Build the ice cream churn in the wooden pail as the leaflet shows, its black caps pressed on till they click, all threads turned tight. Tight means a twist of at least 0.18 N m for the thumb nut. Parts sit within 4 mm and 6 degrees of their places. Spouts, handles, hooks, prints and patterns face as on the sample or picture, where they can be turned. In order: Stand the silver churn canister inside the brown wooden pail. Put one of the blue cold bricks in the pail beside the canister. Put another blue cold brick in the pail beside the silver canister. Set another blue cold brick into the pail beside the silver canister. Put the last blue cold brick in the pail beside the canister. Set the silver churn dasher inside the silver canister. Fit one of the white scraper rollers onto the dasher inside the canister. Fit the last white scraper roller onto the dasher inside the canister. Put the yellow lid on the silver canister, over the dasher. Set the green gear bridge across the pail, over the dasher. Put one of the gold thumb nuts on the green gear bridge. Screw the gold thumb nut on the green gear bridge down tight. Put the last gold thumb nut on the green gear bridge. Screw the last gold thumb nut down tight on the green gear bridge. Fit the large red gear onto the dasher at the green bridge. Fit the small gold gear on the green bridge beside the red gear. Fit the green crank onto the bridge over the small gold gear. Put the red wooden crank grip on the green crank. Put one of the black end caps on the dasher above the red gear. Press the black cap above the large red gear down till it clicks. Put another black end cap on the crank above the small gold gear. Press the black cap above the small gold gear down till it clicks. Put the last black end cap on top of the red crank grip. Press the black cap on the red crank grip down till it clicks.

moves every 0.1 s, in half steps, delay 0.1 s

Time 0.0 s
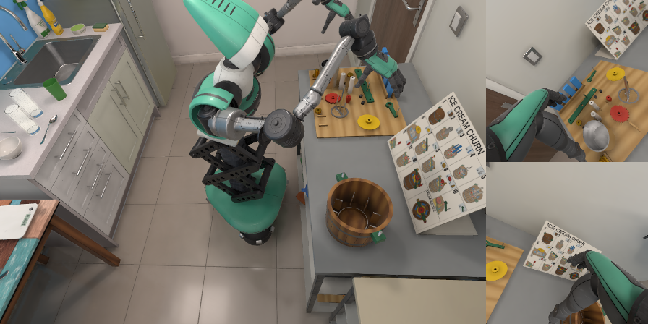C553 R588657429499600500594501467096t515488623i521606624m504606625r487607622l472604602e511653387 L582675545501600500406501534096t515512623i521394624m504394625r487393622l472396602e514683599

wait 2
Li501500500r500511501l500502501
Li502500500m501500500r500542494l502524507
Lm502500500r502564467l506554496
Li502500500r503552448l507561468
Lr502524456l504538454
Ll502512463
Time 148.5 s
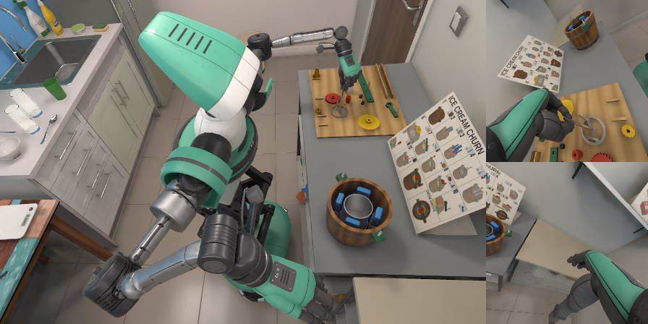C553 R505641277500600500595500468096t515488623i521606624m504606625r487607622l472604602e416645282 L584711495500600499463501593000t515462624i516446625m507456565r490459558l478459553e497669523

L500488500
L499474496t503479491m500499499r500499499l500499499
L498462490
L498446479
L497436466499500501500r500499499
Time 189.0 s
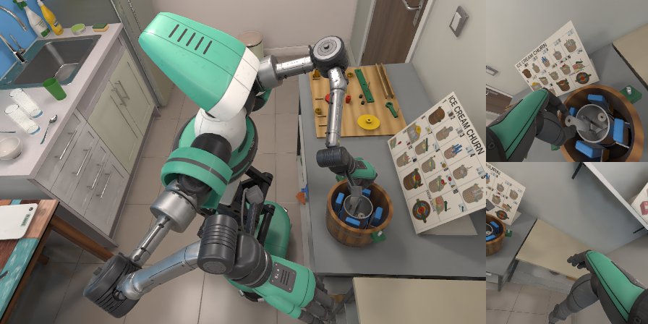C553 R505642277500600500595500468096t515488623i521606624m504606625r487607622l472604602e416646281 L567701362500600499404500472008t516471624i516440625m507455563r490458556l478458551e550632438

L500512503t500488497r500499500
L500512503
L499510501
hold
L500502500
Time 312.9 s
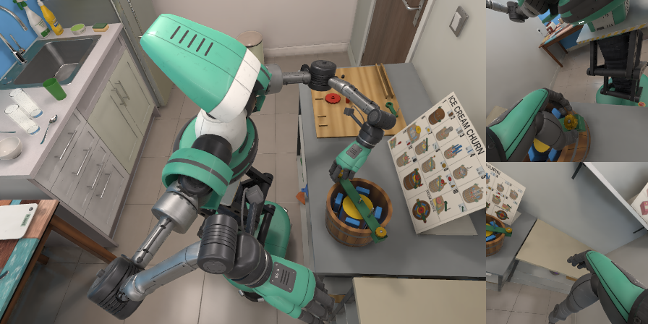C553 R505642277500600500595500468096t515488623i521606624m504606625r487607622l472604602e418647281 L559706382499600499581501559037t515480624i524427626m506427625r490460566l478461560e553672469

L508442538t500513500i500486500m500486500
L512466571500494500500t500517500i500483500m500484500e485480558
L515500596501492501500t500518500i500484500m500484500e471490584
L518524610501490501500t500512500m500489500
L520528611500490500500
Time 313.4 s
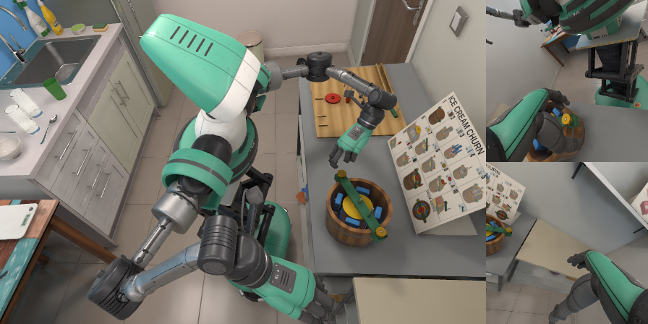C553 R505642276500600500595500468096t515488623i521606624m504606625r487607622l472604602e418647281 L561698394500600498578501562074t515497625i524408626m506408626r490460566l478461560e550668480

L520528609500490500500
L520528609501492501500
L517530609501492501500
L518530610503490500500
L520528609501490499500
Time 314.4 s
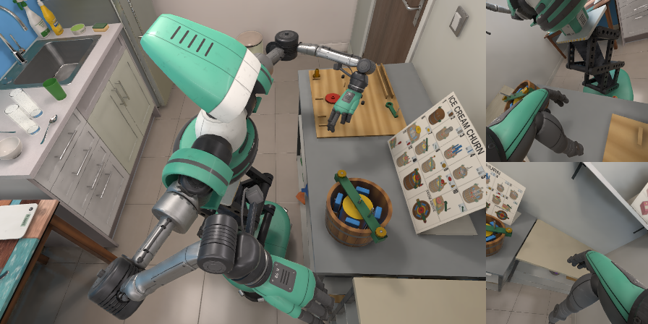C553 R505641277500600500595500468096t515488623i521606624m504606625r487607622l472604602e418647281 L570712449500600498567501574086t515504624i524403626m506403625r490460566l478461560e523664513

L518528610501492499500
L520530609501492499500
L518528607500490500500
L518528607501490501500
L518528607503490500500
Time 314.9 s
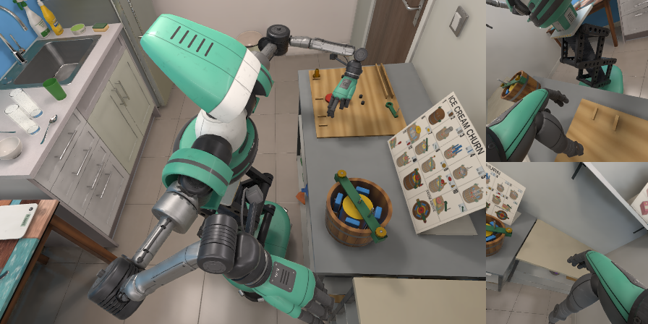C553 R505641277500600500595500468096t515488623i521606624m504606625r487607622l472604602e418647281 L574719477501600499561501579086t515504624i524403626m506403625r490460566l478461560e515660518

L520530609503492500500
L520532609501492499500
L518532604500492500500
L515534596500492500500
L515536585501492499500e530520484
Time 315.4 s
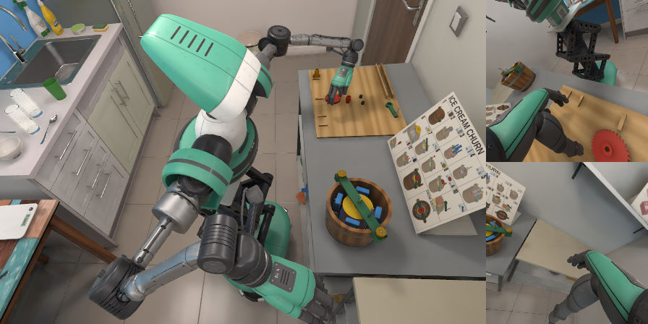C553 R505641277500600500595500468096t515488623i521606624m504606625r487607622l472604602e418647281 L579727504501600499555500584086t515504624i524403626m506403625r490460566l478461560e516662517

L513534563503494500500e528518480
L510530541
L504522518
L503514506501500499500
L500506500
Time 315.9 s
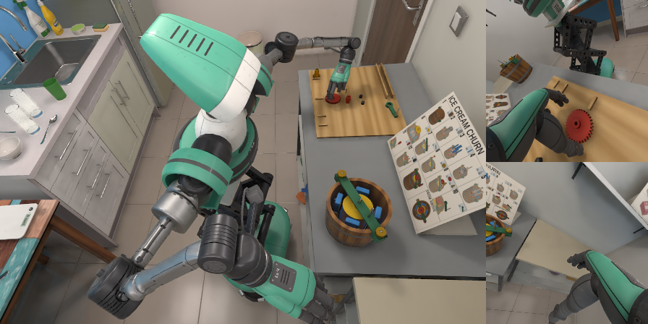C553 R506642277500600500595500468096t515488623i521606624m504606625r487607622l472604602e417647281 L581735519500600499551500586086t515504624i524403626m506403625r490460566l478461560e522667513

hold
hold
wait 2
L500504500
L500510500
L500518500
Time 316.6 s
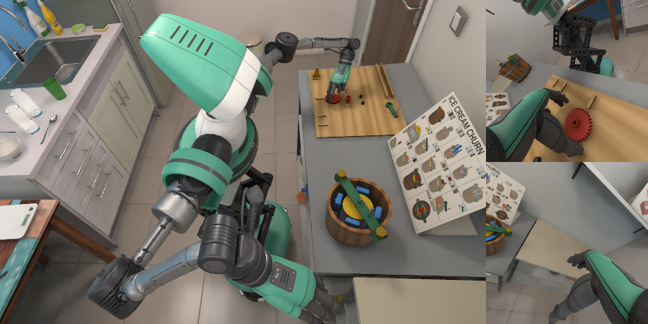C553 R505642277500600500595500468096t515488623i521606624m504606625r487607622l472604602e418647281 L581736519501600500551499586086t515504624i524403626m506403625r490460566l478461560e522667513

L501522499500498500500
L501524499
L500524500
L500520500
L500514500
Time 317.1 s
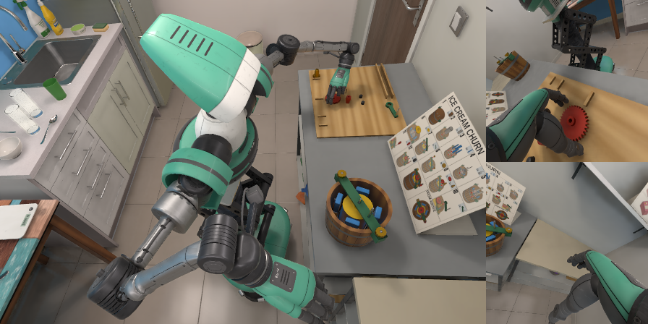C553 R505642277500600500595500468096t515488623i521606624m504606625r487607622l472604602e418647281 L581741519501600500550500587086t515504624i524403626m506403625r490460566l478461560e524669512

L500508500
L500504500
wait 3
Lt500495500i500503500m500505500
hold
Lt500495500i500503500
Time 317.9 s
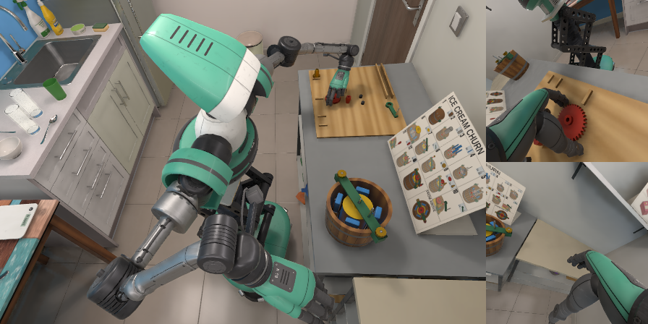C553 R505642277500600500595500468096t515488623i521606624m504606625r487607622l472604602e418647281 L581743519501600500550500587084t515503624i523404626m506403625r490460566l478461560e524670511

Lt500496500i500503500m500505500
Lt500495500i500503500m500505500
Li500503500m500505500
Lt500495500i500503500m500505500
Lt500495500i500503500m500505500
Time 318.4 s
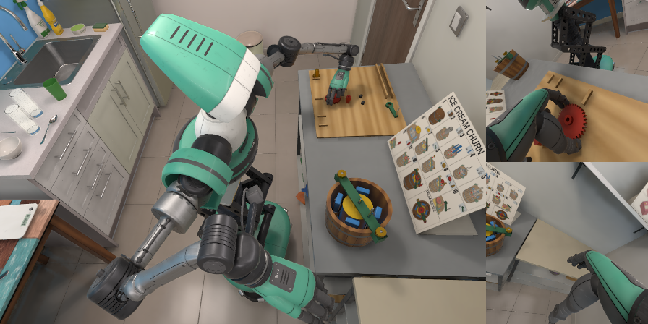C553 R505642277500600500595500468096t515488623i521606624m504606625r487607622l472604602e417647281 L581743519501600500550499587071t515496624i523409626m506410625r490460566l478461560e524670511

Lt500495500i500503500m500505500
Lt500495500i500503500m500505500
Lt500500501i500503500m500505500
Lt500501500i500503500m500500501
Li500503500m500499500
Lt500502500i500504500m500499500
Lt500498500i500500499m500502500
Lt500492500i500503500m500505500r500500498l501500498
Lt501486500i500505500m500507499r500500497
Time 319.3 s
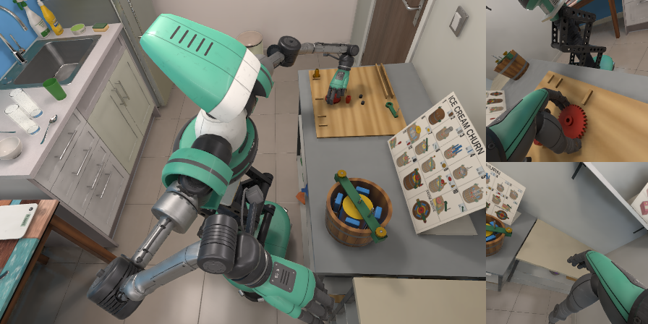C553 R505642277500600500595500468096t515488623i521606624m504606625r487607622l472604602e418647281 L581743519501600500550500587065t515495625i523415625m506414625r490460566l478461560e524670511

Lt501485500i500506500m500508499l501500497
Lt501485500i499508500m500509499r500500497
Lt501485499r500500497l501500498
Ll501500498
Lr500500497l500500498
hold
Lr500499497l500500498
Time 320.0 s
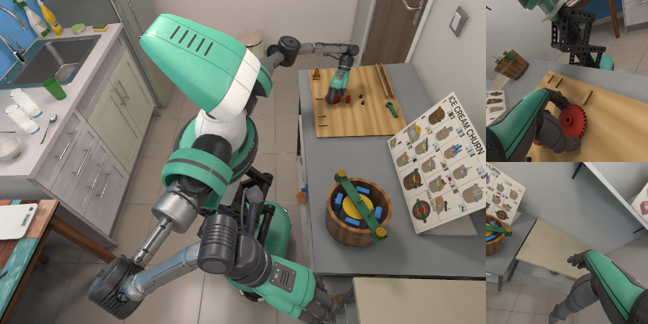C553 R505642277500600500595500468096t515488623i521606624m504606625r487607622l472604602e417647281 L581743519501600500550499587062t515493625i523416626m506416625r490460560l479461555e524670511

hold
L500500500r500499498l500499498
L500488500
L500472494500498500500
L501448476500490500500r500499499l500499499
L502432455500478500500
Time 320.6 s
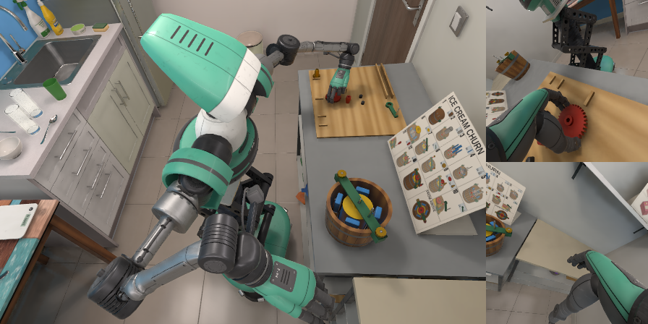C553 R506641277500600500595500468096t515488623i521606624m504606625r487607622l472604602e418647281 L581740519501600500549499587062t515493625i523416626m506416625r490459557l478460552e523669512

L503434433500468500500
L503446419500464500500t500485499r499498499l500499499
L505462412499462501500
L505470412497460500500
L505476412499458499500
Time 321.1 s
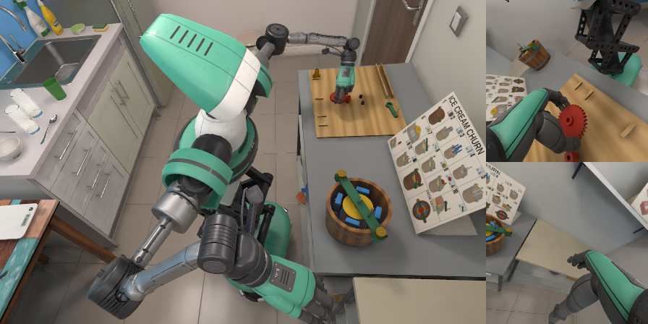C553 R505641277500600500595500468096t515488623i521606624m504606625r487607622l472604602e418647281 L583727500501600501523499597062t515493624i523416626m506416625r490457556l478458551e513660518

L505478412499458499500
L505478412499460499500
L505478412499460499500
L505478412500460500500
L505478412499460501500
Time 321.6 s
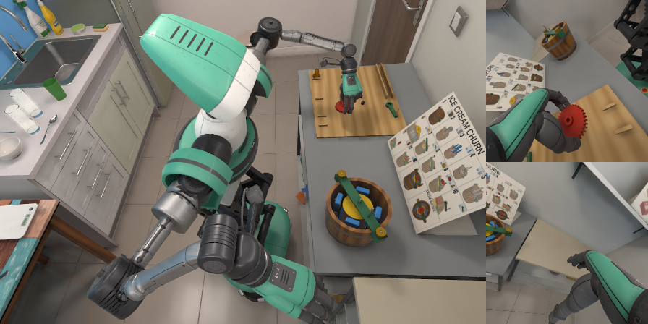C553 R505641277500600500595500468096t515488623i521606624m504606625r487607622l472604602e418647281 L584722478501600500488500599062t515493624i523416626m506416625r490457556l478458551e507654521

L503480414497460500500e490500504
L500480414499460499500
L500478414500458497500
L499478415500458500500
L498480414500458500500
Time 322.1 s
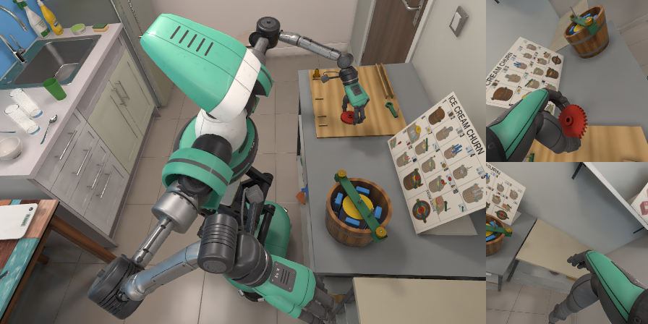C553 R505641277500600500595500468096t515488623i521606624m504606625r487607622l472604602e418647281 L585717457501600500455500589062t515493624i523416626m506416625r490457556l478458551e505653521

L496480412500460500500
L495478414499460499500
L493478415499458499500
L493478415499458499500
L493478415499458499500
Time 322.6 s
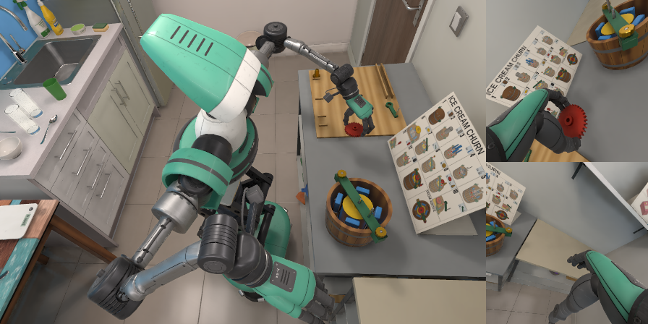C553 R505641277500600500595500468096t515488623i521606624m504606625r487607622l472604602e418647281 L584712435501600500427501569062t515493624i523416626m506416625r490457556l478458551e513658519

L491478415499458499500
L489478414500458500500
L488478415500458500500
L486478414500460500500e582540413
L482478415500460500500
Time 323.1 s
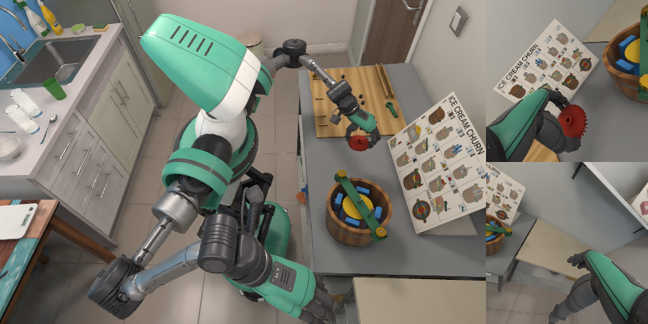C553 R506641277500600500595500468096t515488623i521606624m504606625r487607622l472604602e418647281 L581707414501600500408501539062t515493624i523416626m506416625r490457556l478458551e531670506

L482478415500460500500
L479480415500460500500
L479480415501460499500
L478480414501460499500e549500372
L476480415500460500500e541476378
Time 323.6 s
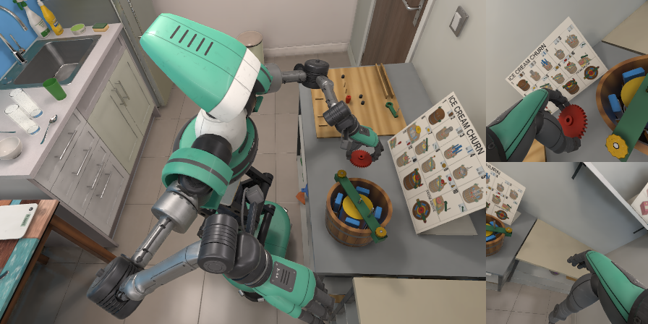C553 R506642277500600500595500468096t515488623i521606624m504606625r487607622l472604602e417647281 L577702392501600501400501505062t515493624i523416626m506416625r490457556l478458551e548677479

L476478415500460500500e533456381
L476478415500460500500e524432387
L476482415500462500500e514412388
L479484418500462500500e502406392
L479486421499462499500e487420393
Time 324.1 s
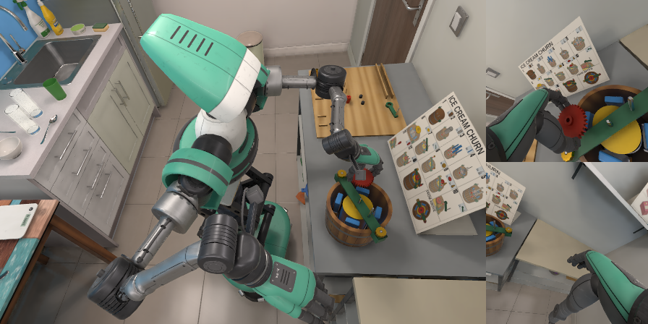C553 R505642277500600500595500468096t515488623i521606624m504606625r487607622l472604602e418647281 L572698371500600501404501471062t515493624i523416626m506416625r490457556l478458551e556664449

L481490425499464499500e478440400
L484500439497470500500e476460421
L488510458499478501500e480474444
L494512477e487482468
L499510493499496501500e494488486
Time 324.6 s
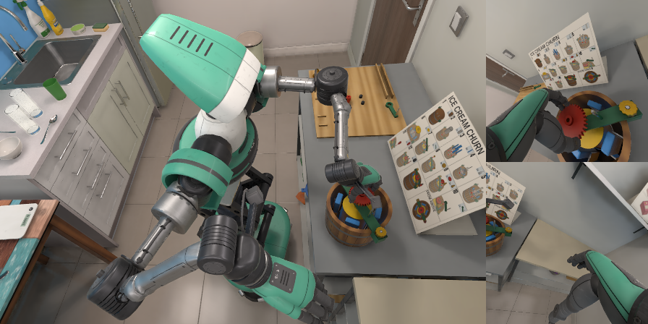C553 R505642277500600500595500468096t515488623i521606624m504606625r487607622l472604602e418647281 L568698355500600501415500447062t515493624i523416626m506416625r490457556l478458551e552650427

L500504500e499490499
Le501500504
hold
hold
hold
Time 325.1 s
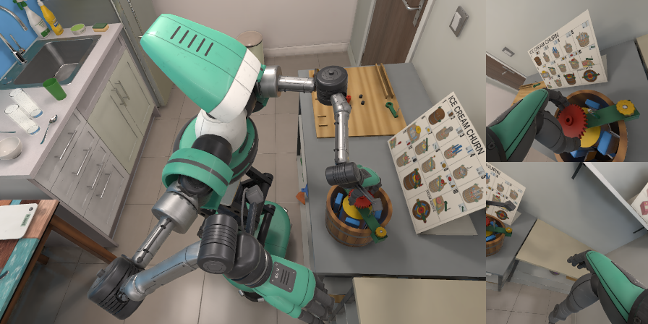C553 R505642277500600500595500468096t515488623i521606624m504606625r487607622l472604602e418647281 L568699355500600500415500447062t515493624i523416626m506416625r490457556l478458551e551649426

hold
L501500501
L501502501e499490501
L503506500e499486504
L501508501499498499500e499488501
L501512501e500496500
L501508501e500496503
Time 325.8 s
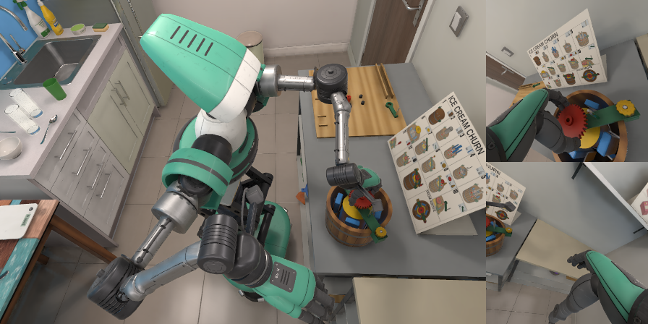C553 R505642277500600500595500468096t515488623i521606624m504606625r487607622l472604602e418647281 L568701355500600500416500446062t515493624i523416626m506416625r490457556l478458551e551647426

L500510500e499498496
L500510500e499496499
L500510500e499496499
L499512501e500500500
L500510500e499498496
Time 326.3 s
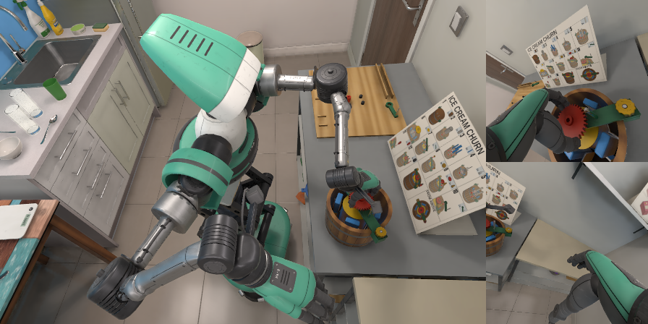C553 R505642277500600500595500468096t515488623i521606624m504606625r487607622l472604602e417647281 L569703355500600499416500446062t515493624i523416626m506416625r490457556l478458551e551647426

L500512500e499496499
L500510500e499494499
L499512501
L500510500
L501506501
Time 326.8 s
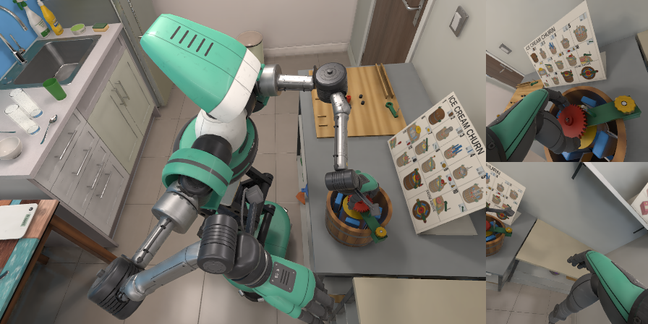C553 R505642277500600500595500468096t515488623i521606624m504606625r487607622l472604602e418647281 L568707355500600499416500446062t515493624i523416626m506416625r490457556l478458551e551646425

hold
hold
L500500500
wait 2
L500502500t502486500i500506500m500507499
Lt501494500i500503500m500503499
Lt500501500i500499500m500499500
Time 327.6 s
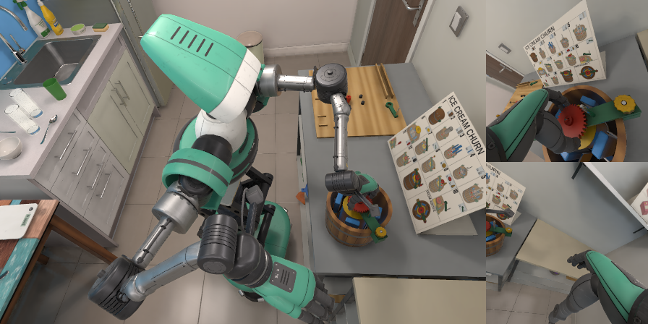C553 R505642277500600500595500468096t515488623i521606624m504606625r487607622l472604602e418647281 L569708355500600499416500446062t515493624i523416626m506416625r490457556l478458551e551647425

hold
Lt500501500i500498500m500498500
Lt500502500i500498500m500498500
Lt500504500i500496500m500496500
Lt500505500i500494500m500493500r500502504l501502503
Lt500503500r500501504l500501503
Lt500501500r500502507l501502506
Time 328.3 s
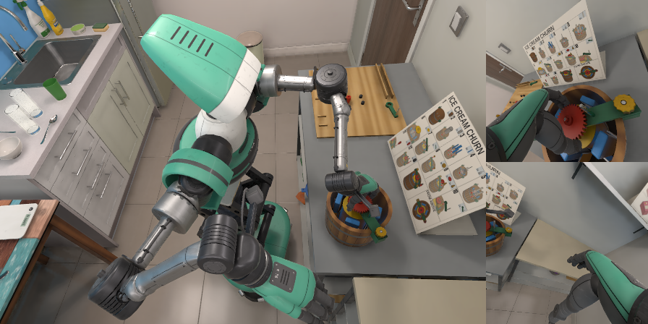C553 R505642277500600500595500468096t515488623i521606624m504606625r487607622l472604602e418647281 L569708355500600499416500446073t515498624i524410626m506411625r490457556l478458551e551647425

Lm500499500r500500504l500501503
Lr500500504l501502503
Lr500500502l501501503
L499488501r500500502
L499476504t500499500m500501500r500501503l500500502
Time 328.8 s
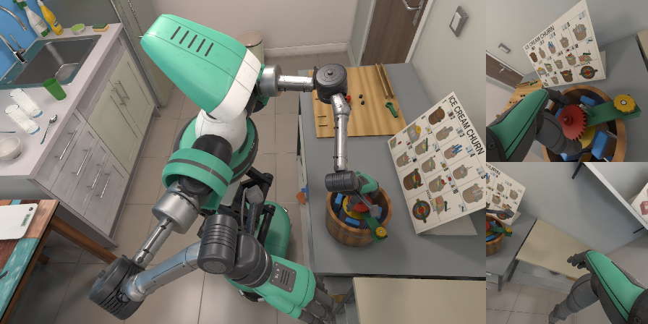C553 R505642277500600500595500468096t515488623i521606624m504606625r487607622l472604602e418647281 L569708355500600499416500446077t515499624i524408626m506407625r490459564l479461558e551647425

L502460524500498500500t500494500i500505500m500507500e500460523
L501450551500494500500t500488500i500511500m500512500r500501501e502438544
Re499498501 L501456582500490500500t500488500i500511500m500512500e505430569
L500476606500488500500t500489500i500511500m500512500e500432583
L501498619501488501500t500491500i500505500m500505500e494436592
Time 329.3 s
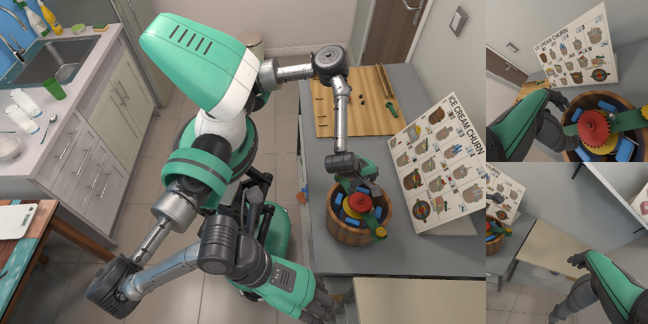C553 R505642277500600500595500468096t515488623i521606624m504606625r487607622l472604602e417646281 L568698367501600499419500442054t515488624i524418626m506419625r490460566l478461559e551636433

L503506620501486501500t500498500i500505500m500505500e491448595
L503514620501486501500t500497500i500504500e495478596
L500516620501486501500t500500499i500502500m500502500e496496599
L500516620503486500500t501494499i500504499m500503499r500500499l501499499e491502603
L503514620503486500500t500498500i500501500m501500500r501500500l501500500
